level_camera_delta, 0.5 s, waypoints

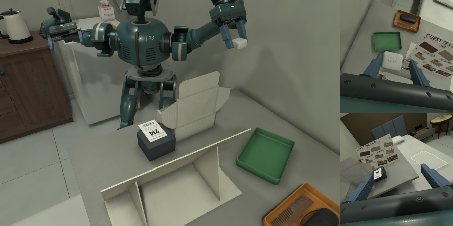R -422 347 895, 35 29 -89, -94 13 -33, 110. L 217 264 708, 34 82 -46, -79 0 -61, 61. Base. Camera 681, 0 62 79, 100 0 0

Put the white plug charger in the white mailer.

R500500500 L413553539500507500490 B500500500
